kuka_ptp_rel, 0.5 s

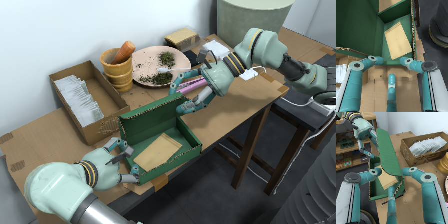R joints 43 -5 -43 93 65 -82 133, 529 213 150, 32 77 -55, 70 -58 -41, 51, tips 0 -34 146, 29 17 147, -29 17 146. L joints 32 39 9 68 121 -127 49, 529 402 63, 27 -68 -68, -96 -26 -12, 45, tips 0 29 145, 26 -15 146, -28 -16 146. Torso joints 326. Base. Camera 179 539 619, 54 -43 -72, -64 -77 -2

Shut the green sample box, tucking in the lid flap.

R: PTP_REL {A1 -2.49, A2 2.99, A3 -0.59, A4 8.46, A5 -5.40, A6 -3.27, A7 14.85}
R: GRIP(50.4)
R: SET_middle({middle_x 0.0, middle_y -0.2, middle_z -0.2})
L: PTP_REL {A1 -5.68, A2 -1.06, A3 6.15, A4 4.25, A5 -1.68, A6 6.16, A7 2.67}
L: GRIP(49.1)
